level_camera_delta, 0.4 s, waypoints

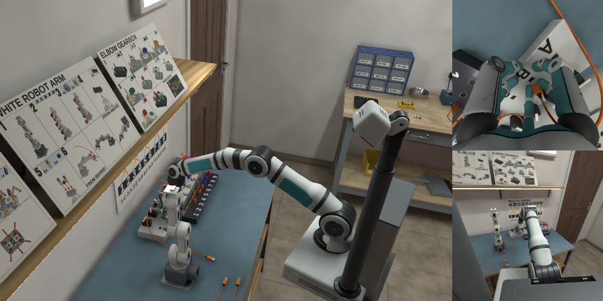R -201 1228 1366, -15 98 -12, -90 -9 43, 39, tips 0 -27 146, 25 -8 146, 14 25 145, -13 25 145, -25 -8 146. Base. Camera 1289, 3 53 85, 100 -5 0

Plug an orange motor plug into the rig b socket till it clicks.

R478487513500481500501t500498500i502499500m494499497r506504499l498499500 B500500500
